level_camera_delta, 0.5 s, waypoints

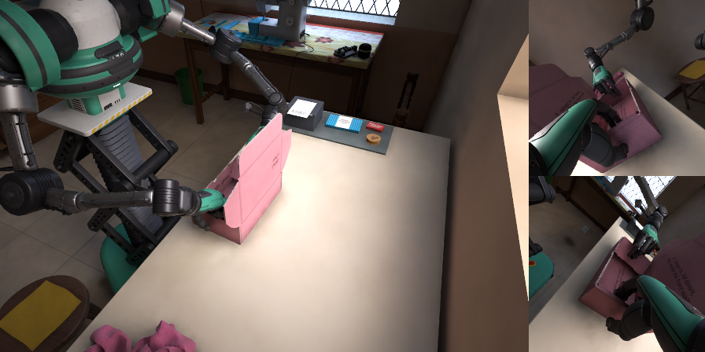R -138 654 562, 10 100 2, 50 -6 86, 26, tips 15 26 125, 24 67 126, 6 67 125, -10 40 65, -22 39 60. L -36 644 755, -12 92 -36, 42 38 83, 35, tips 15 -22 124, 23 -72 125, 6 -72 125, -10 -41 60, -22 -40 55. Base. Camera 697, 0 66 75, 100 0 0

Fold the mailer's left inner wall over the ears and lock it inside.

R497516498501501504501t500500500i500500500m500500500r500502507l500500500 L502506498499500501485t500496500i500502500m500501500r500500500l500500500 B500500500
